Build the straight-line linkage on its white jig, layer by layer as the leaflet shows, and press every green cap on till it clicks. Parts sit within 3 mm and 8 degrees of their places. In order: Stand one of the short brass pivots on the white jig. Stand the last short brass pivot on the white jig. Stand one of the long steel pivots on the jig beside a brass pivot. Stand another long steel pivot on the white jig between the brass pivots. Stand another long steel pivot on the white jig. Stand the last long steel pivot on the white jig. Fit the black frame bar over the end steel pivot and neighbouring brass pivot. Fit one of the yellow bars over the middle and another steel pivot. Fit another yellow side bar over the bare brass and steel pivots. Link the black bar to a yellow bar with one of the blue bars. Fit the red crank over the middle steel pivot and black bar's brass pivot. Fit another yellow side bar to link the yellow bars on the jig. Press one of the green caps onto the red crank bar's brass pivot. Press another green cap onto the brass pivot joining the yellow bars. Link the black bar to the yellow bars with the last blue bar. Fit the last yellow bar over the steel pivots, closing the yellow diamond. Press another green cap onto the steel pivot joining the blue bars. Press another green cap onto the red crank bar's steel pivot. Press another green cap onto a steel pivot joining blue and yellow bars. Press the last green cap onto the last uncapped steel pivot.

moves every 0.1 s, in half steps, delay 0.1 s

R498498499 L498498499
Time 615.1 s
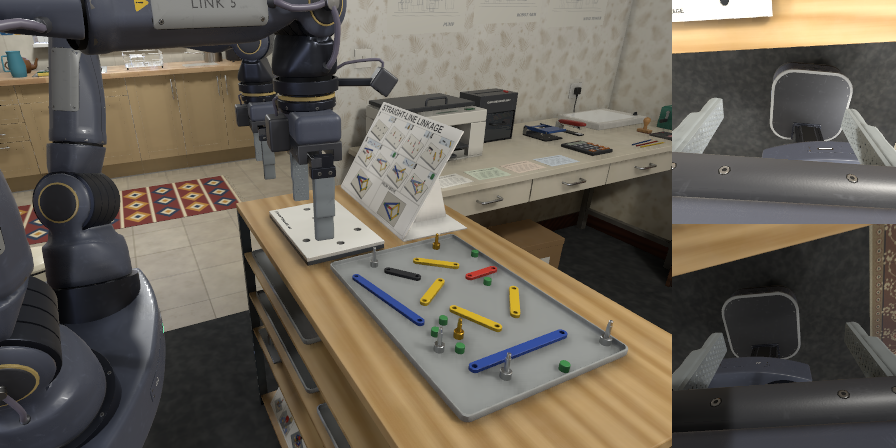C525 R492555375500600500529500404110e433496324 L464569462500600500529500404110e387495468

R498494499 L498494499
R498480499e500482500 L498480499e500482500
R498462499e500464500 L498462499e500464500
R498452499e500456500 L498452499e500456500
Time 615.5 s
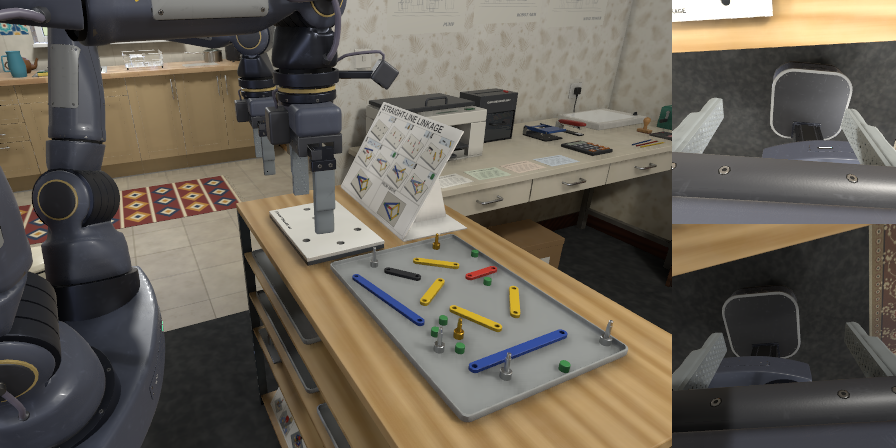C525 R492551375500600500529500404110e433492324 L464564462500600500529500404110e387492468

R498450499e500458500 L498448499e500458500
R498454499e500460500 L498454499e500460500
R498462499e500460500 L498462499e500460500
R498476499e500462500 L498476499e502462501
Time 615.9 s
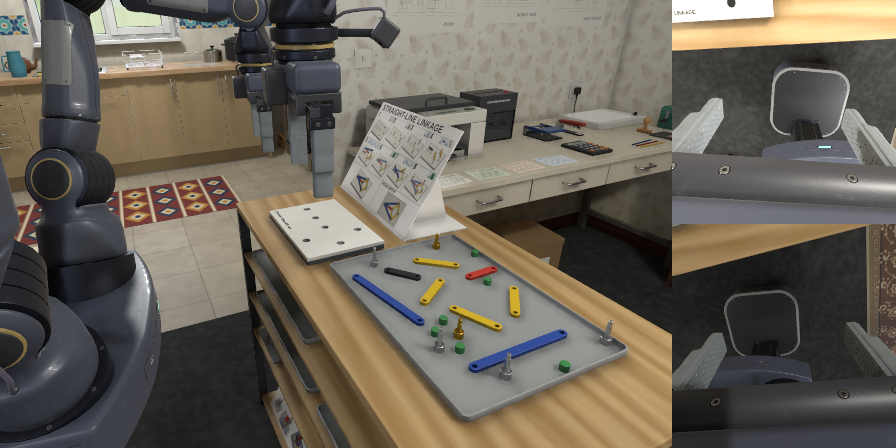C525 R492541375500600500529500404110e433483324 L464554462500600500529500404110e387483468

Re500480500
hold
hold
hold
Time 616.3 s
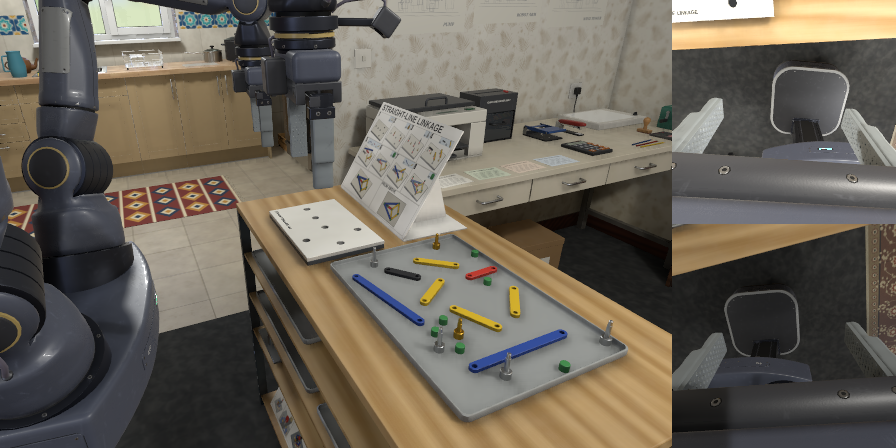C525 R492540375500600500528500404110e433481324 L464553462500600500529500404110e387480468

L496498499
B500500502
B501500507
B502499515
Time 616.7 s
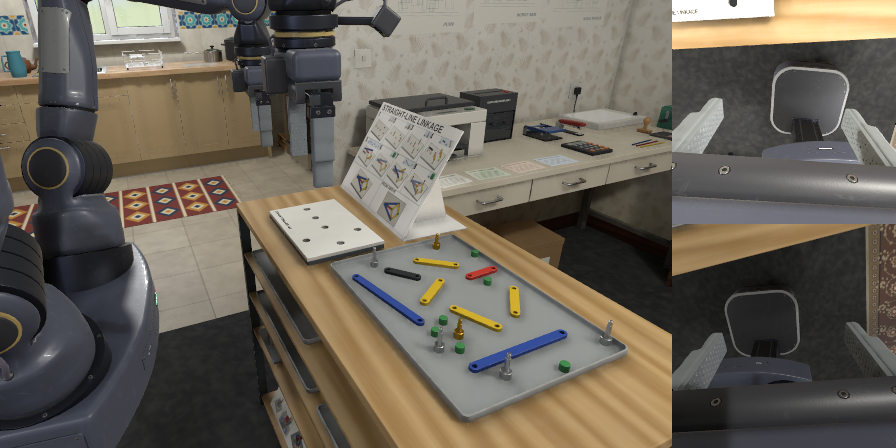C525 R492540376500600500529500404110e433481324 L464553463500600500529500404110e387480468

B503499524
B504499533
B506498541
B507498549
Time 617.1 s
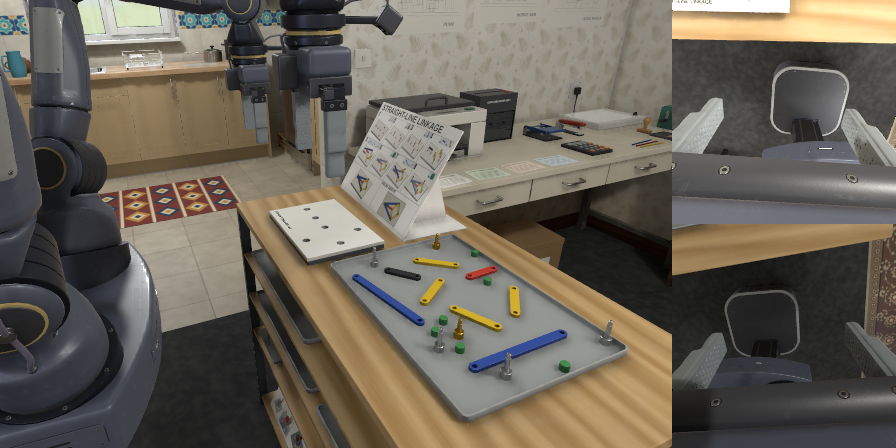C525 R495540387500600500538500408110e442481330 L458553470500600500539500408110e381480468

B508498556
B508498561
B509497568
R496498499 B509497572
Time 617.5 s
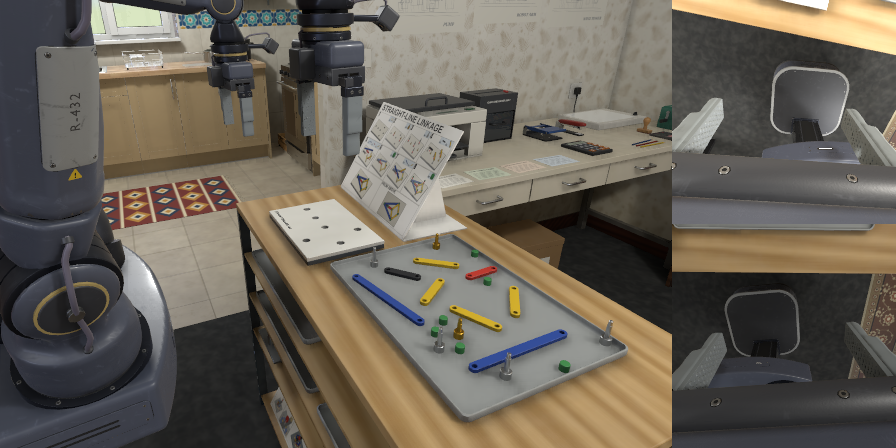C525 R497540405500600500553500415110e451481338 L447553482500600500553500415110e373480467

B510497574
B511497578
B511497581
B511497582
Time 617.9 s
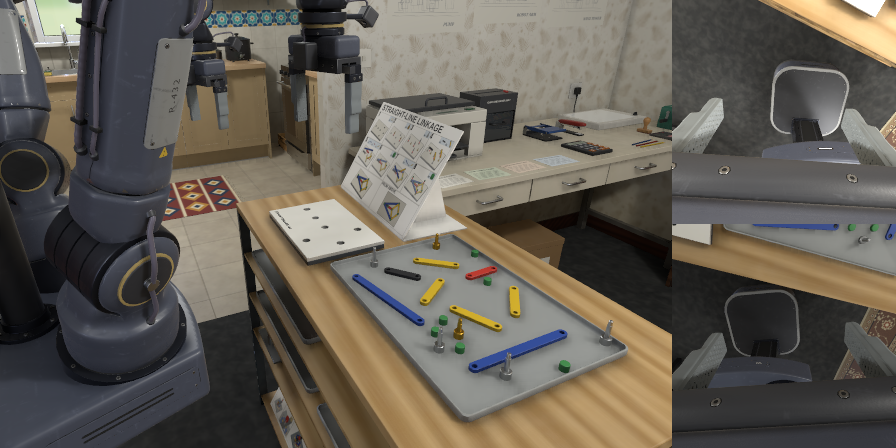C525 R494540435500600500573500431110e468481361 L426553496500600500573500432110e357480462

B511497583
B511498581
B511498578
B511497576
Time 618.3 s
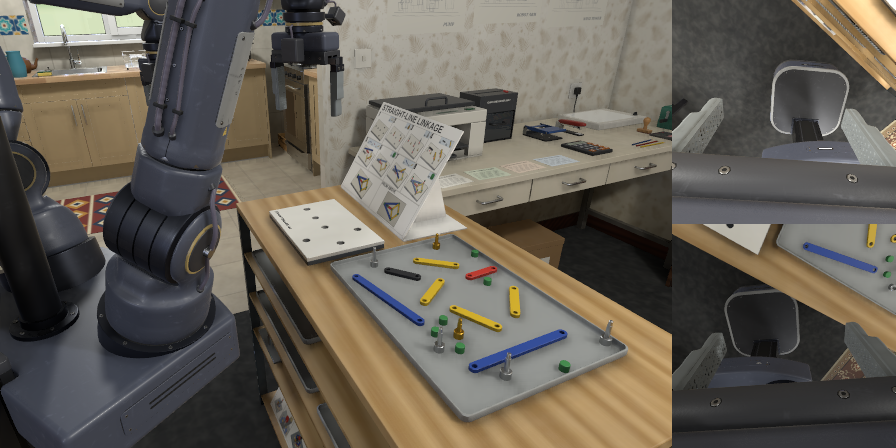C525 R484540461500600500587500451110e477481383 L403553504500600500587500451110e344480454

B510497573
B509497567
B508498563
B507498556
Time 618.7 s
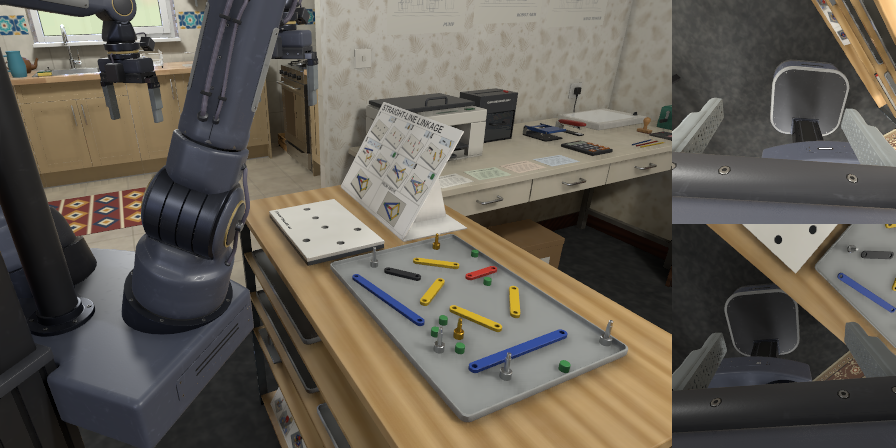C525 R472540479500600500595500469110e480481399 L384553506500600500595500469110e337480447

B507498549
B506498542
B504499534
B503499525
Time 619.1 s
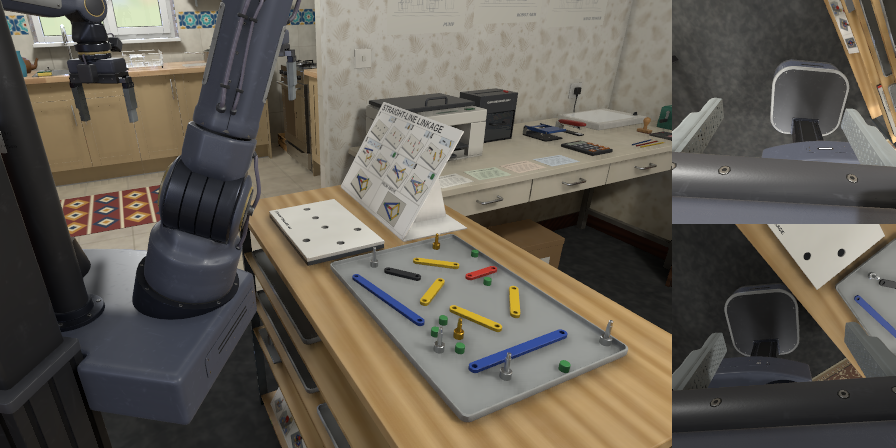C525 R460540492500600500599500483110e480481416 L369553505500600500599500484110e330480438

B502499517
B501500508
hold
hold
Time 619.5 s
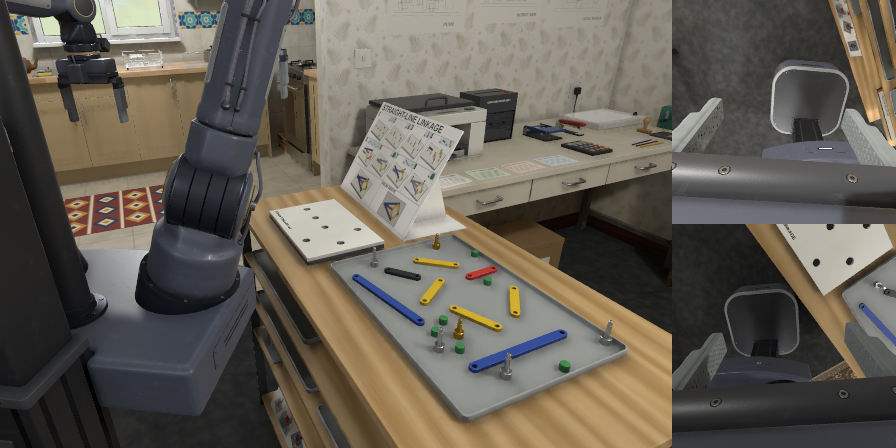C525 R457540494500600500599500487110e480481419 L366553504500600500599500487110e329480437

hold
R513500488
R529500475500502500500
R551500456500506500500
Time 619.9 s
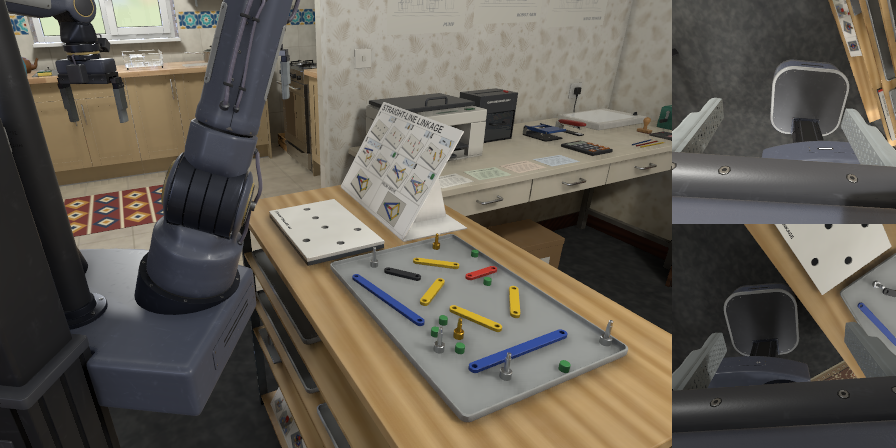C525 R459540493500600500599500486110e480481418 L366553505500600500599500487110e329480437

R570500441500508500500
R582502433500510500500
R583504429500510500460
R583508429500510500460
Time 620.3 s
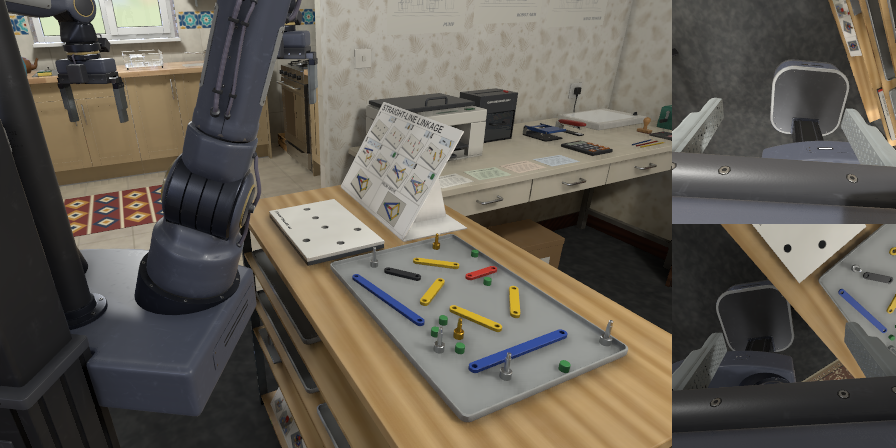C525 R475541481500600500598500480110e481480404 L366553504500600500599500487110e329480437

R585510425500510500460
R582512427498510499500
R585514425498510499500
R583518425499512497460
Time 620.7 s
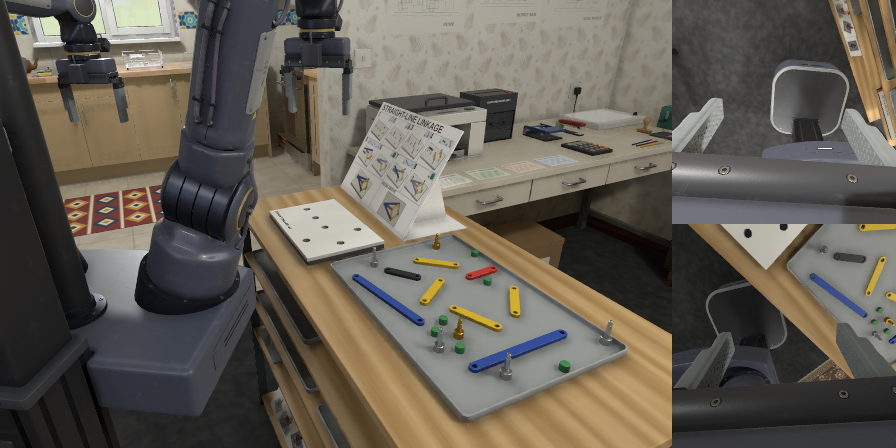C525 R494544465499600500596501473087e478481390 L366553505500600500599500487110e330480437

R580522426501510498460
R581526424500510500460
R578530425498510499460
R575534428499510497470
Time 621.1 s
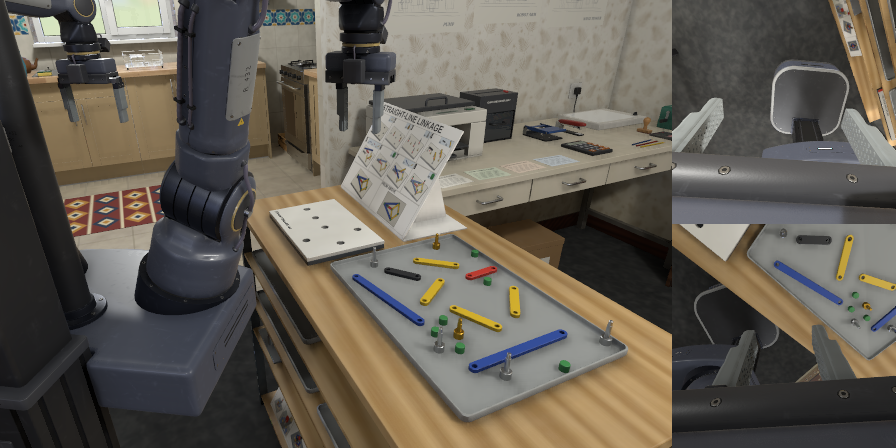C525 R512549449499600500594501465043e474482382 L366553504500600500599500487110e330480437

R575540428501510498500
R573546427500512500500
R569552432498512499500
R565560437499510497500
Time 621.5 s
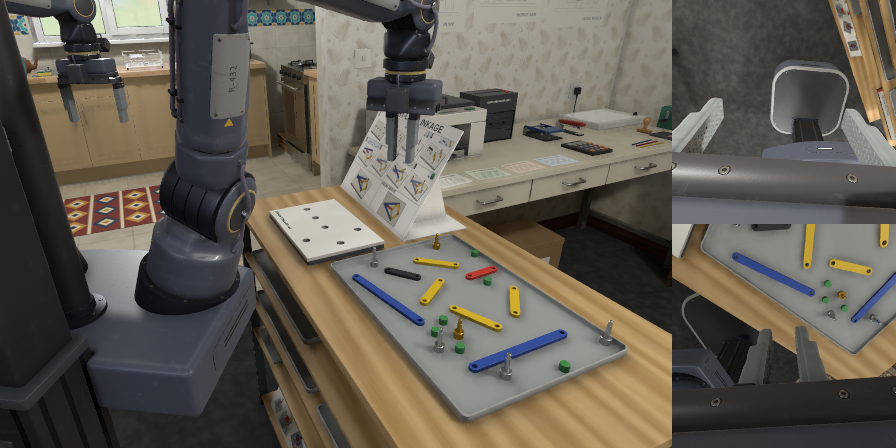C525 R528559434499600500590501457020e472481383 L366553504500600500599500487110e330480437

R560566440501510498500
R555574442501510498500
R551580447501510498500
R545588455498510499500
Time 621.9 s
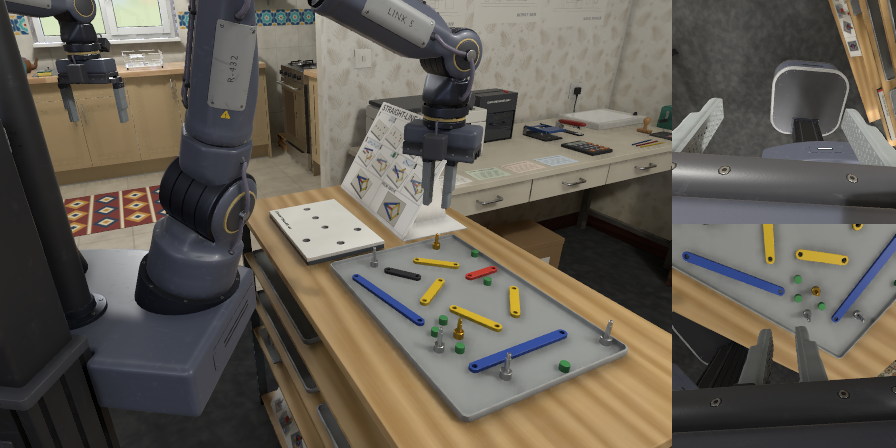C525 R541574421499600501587501451020e476480393 L366553504500600500599500487110e329480437

R539594461498510499500
R531600469501510498500
R523602474501510498500
R515600482501510498500
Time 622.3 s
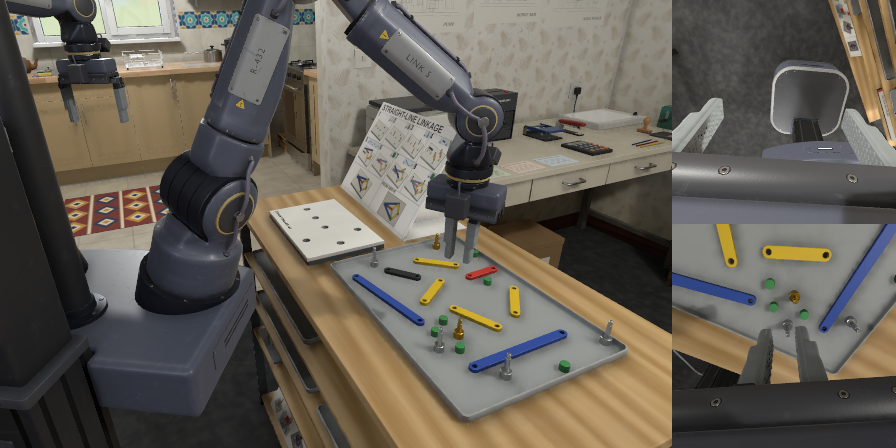C525 R550595413499600500583501444020e489484415 L366553505500600500599500487110e329480437

R509592488501510498500
R502568494
R499546497500504500500
R498524499
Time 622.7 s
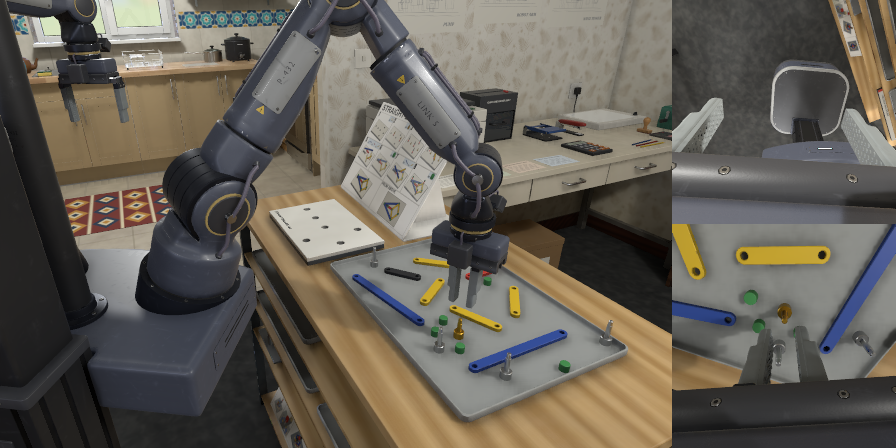C525 R552613411500600500580500440020e502494424 L366553505500600500599500487110e329480437

R500512500
R498504499
hold
hold
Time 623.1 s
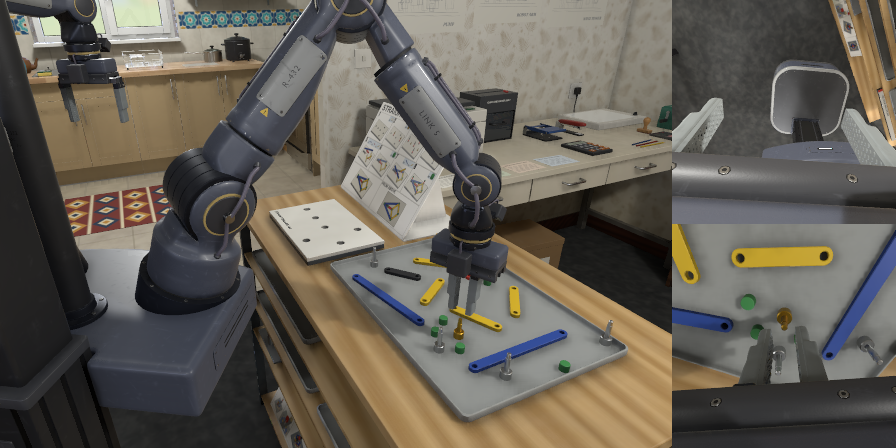C525 R552616411499600500579500439020e505496425 L366553505500600500599500487110e330480437

R498498499
hold
hold
hold
R496496499
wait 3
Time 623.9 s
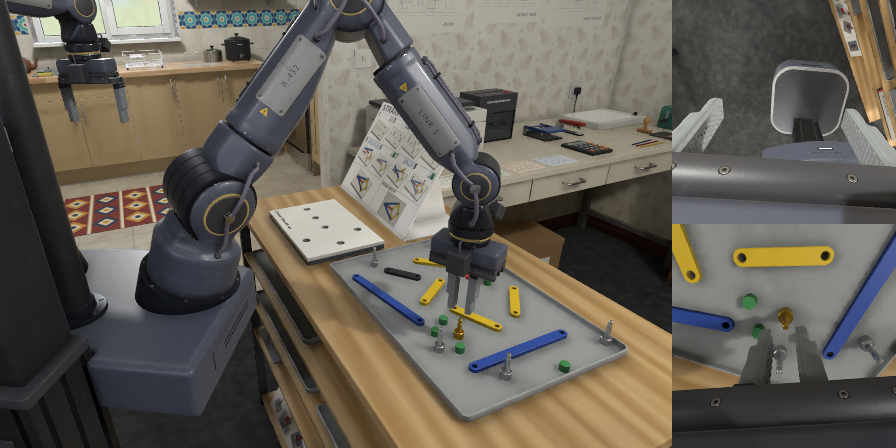C525 R551616411499600500579500439020e505496425 L366553505500600500599500487110e330480437

R499512497
R501526496
R501538496
R499544497501500498500
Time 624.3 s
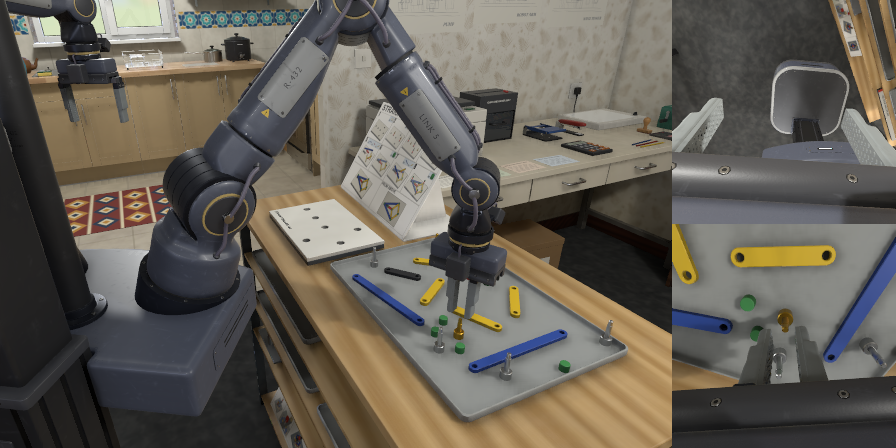C525 R552618411499600500579501439020e506498426 L366553505500600500599500487110e330480437

R498536499
R498520499
R498508499
hold
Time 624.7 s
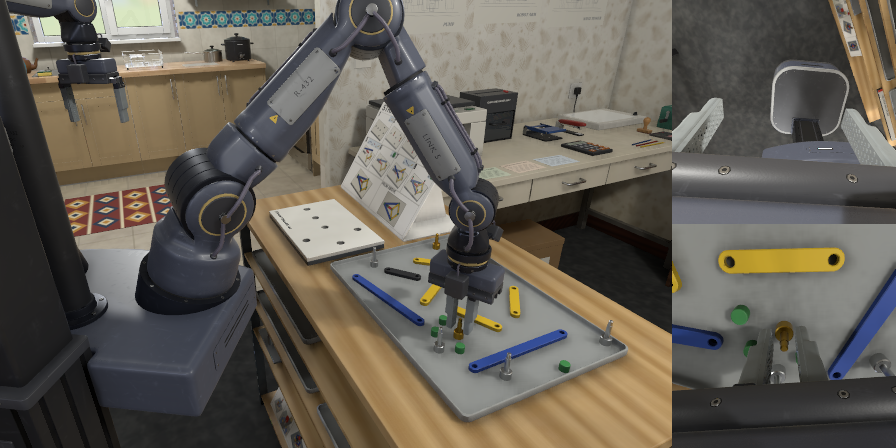C525 R552626411500600500579500439020e511503427 L366553505500600500599500487110e330480437

hold
R499498497500500500480
hold
hold
hold
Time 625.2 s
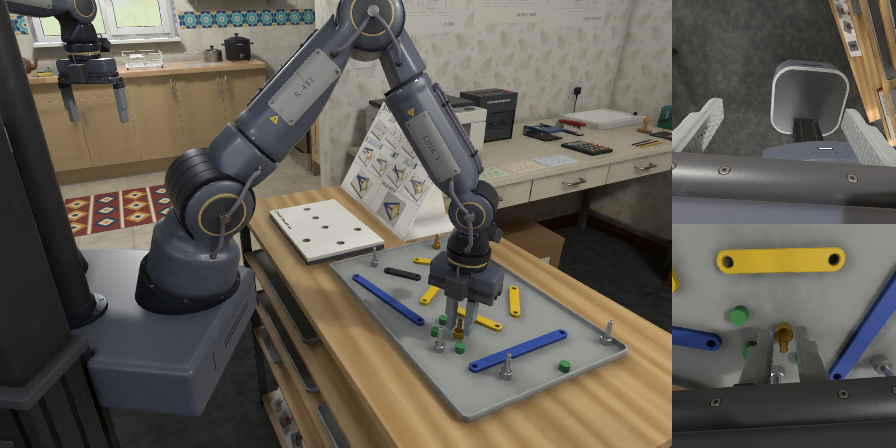C525 R552627411500600500579500439008e511503427 L366553505500600500599500487110e330480437

R498498499
hold
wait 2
R498484499
R498466499
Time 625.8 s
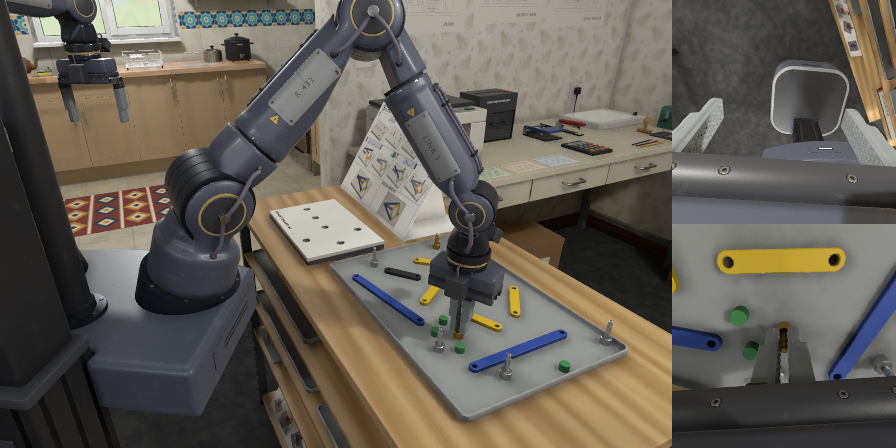C525 R552626411500600500579500439007e511502427 L366553505500600500599500487110e330480437

R493442508
R485426522
R469434546
R458452570
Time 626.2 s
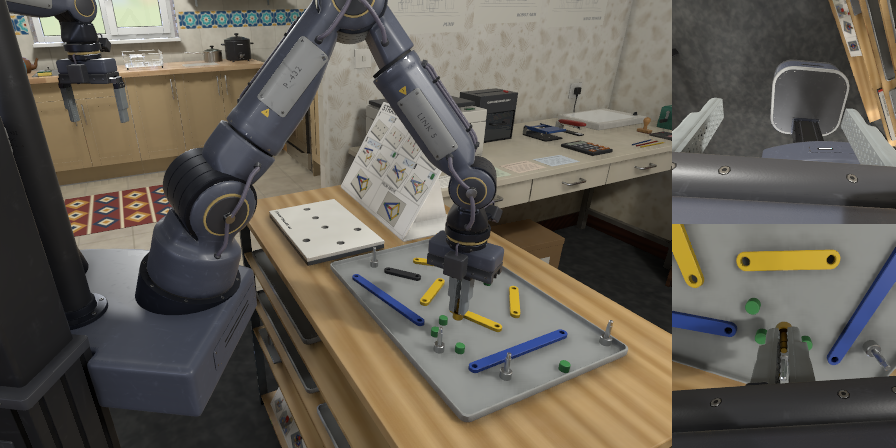C525 R550616413500600500579500439007e503495425 L366553505500600500599500487110e330480437

R450474584e450472519
R448490589
R448496591
R448498591500500500500
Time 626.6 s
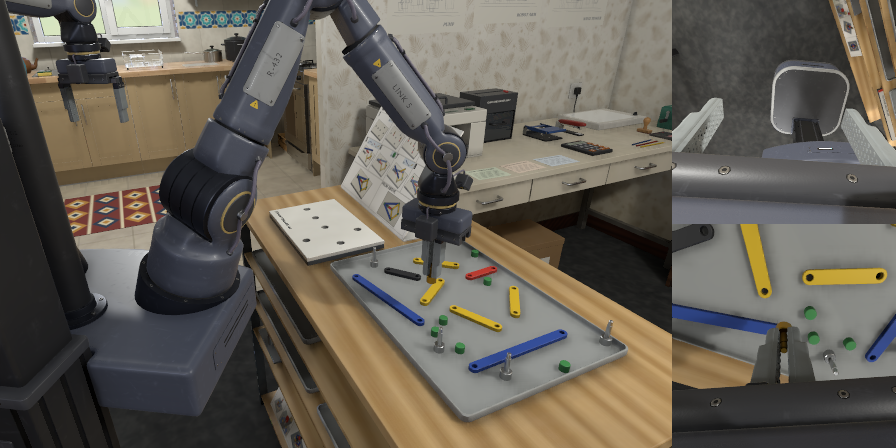C525 R540609431500600500579500439007e492488428 L366553505500600500599500487110e330480437

R446498589
R448498589
R448498591
R448500591
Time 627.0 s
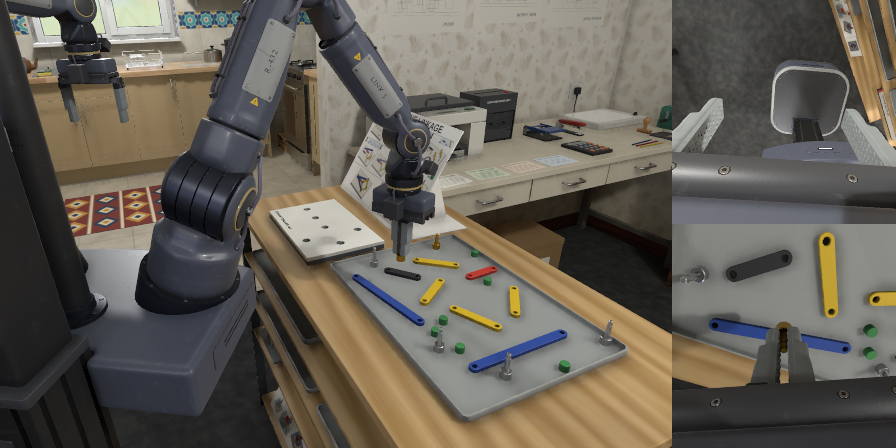C525 R529609451500600499579499439007e485487435 L366553505500600500599500487110e329480437

R448498591
R448498591
R448498591
R448498589e457514550
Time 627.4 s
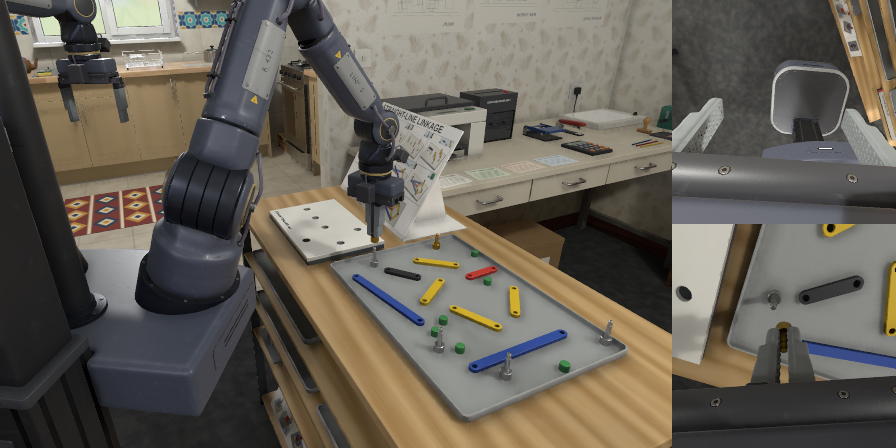C525 R517609471500600500579499439007e477488444 L366553505500600500599500487110e329480437

R448498589
R446498591
R448500589
R448500591
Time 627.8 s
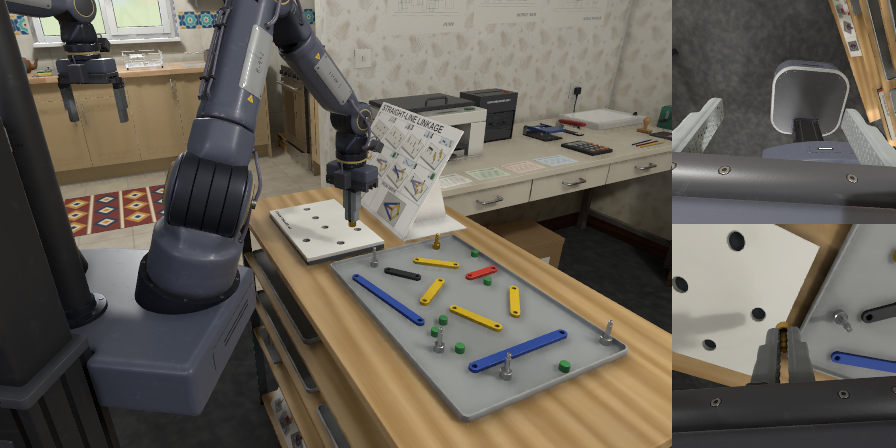C525 R505609491500600499579499439007e468492455 L366553505500600500599500487110e329480437

R448498591
R448498589
R448502589
R452508586
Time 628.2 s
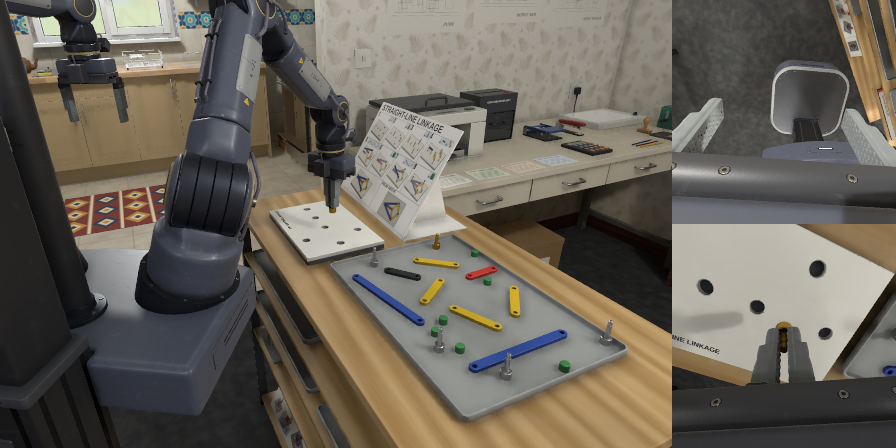C525 R494609512500600499579500439007e460498464 L366553505500600500599500487110e329480437

R456522575
R468534556
R481536533
R493530512
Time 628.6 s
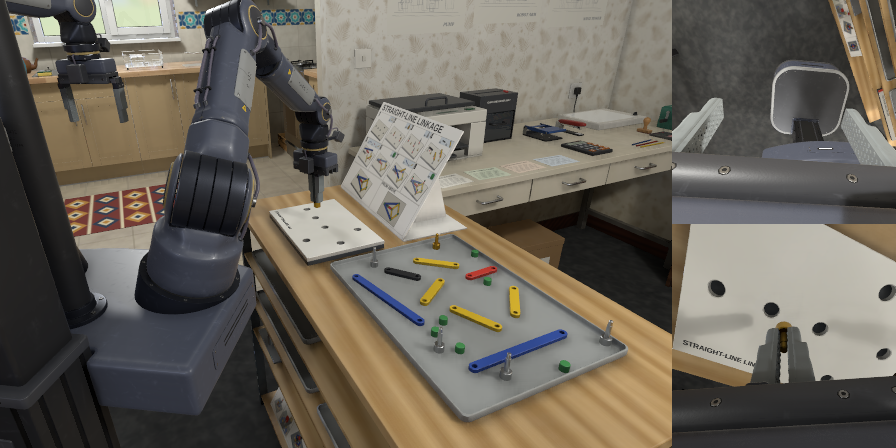C525 R484614528500600499579499439007e454507473 L366553505500600500599500487110e329480437

R499520502
R500512500
hold
hold
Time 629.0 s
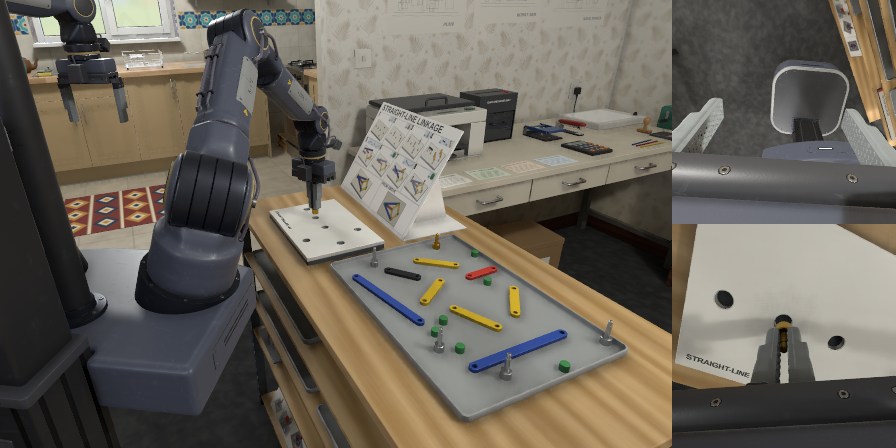C525 R483619530500600500579500439007e454511476 L366553505500600500599500487110e329480436

hold
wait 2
R501498496
Re493504502
R501498496
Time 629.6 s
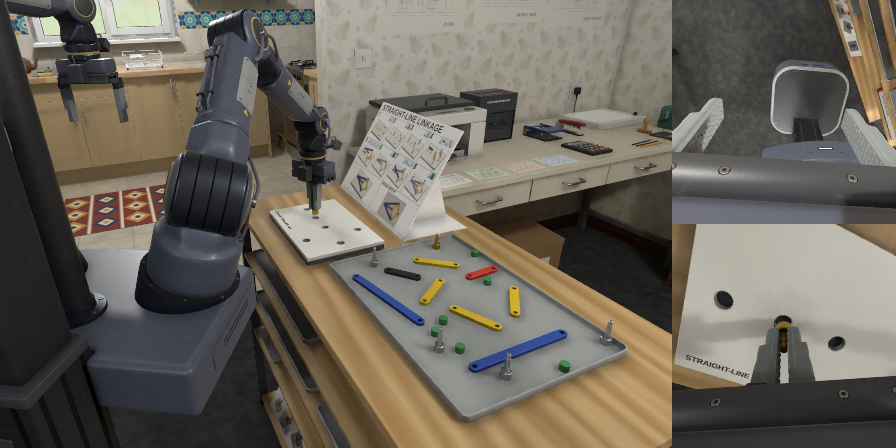C525 R483619530500600500579500439007e454511476 L366553505500600500599500487110e329480437

hold
hold
R500506500
R500512500
R500516500
